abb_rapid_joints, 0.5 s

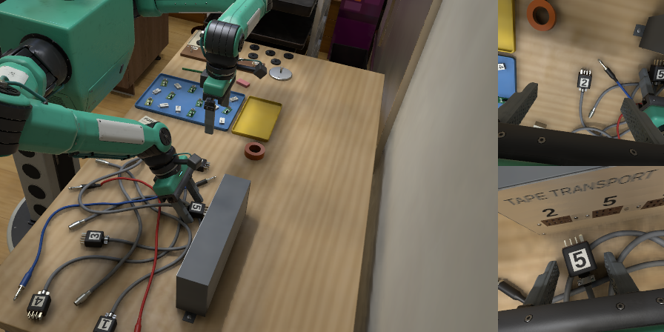R joints -46 128 28 136 -126 50 -88, 501 -281 27, 50 1 -87, 1 -100 0, 60. L joints 102 6 -84 93 -78 97 -91, 491 -98 178, 0 0 -100, 0 -100 0, 110. Torso joints 495. Camera 753 -1018 888, -13 73 -67, 96 27 11
T_ROB_R: MoveAbsJ [-45.8,128.5,27.9,135.8,-125.7,49.6,-87.6], vmax, fine, tool0;
T_ROB_R: g_MoveTo 59.7;
T_ROB_L: MoveAbsJ [102.2,5.6,-83.8,93.1,-77.5,96.6,-91.1], vmax, fine, tool0;
T_ROB_L: g_MoveTo 110.0;
Set_torso [495.1];

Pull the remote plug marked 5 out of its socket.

T_ROB_R: MoveAbsJ [-32.3,126.4,27.4,139.2,-111.3,52.1,-96.4], vmax, fine, tool0;
T_ROB_L: MoveAbsJ [102.3,5.6,-83.7,93.1,-77.4,96.7,-91.1], vmax, fine, tool0;
Set_torso [494.0];
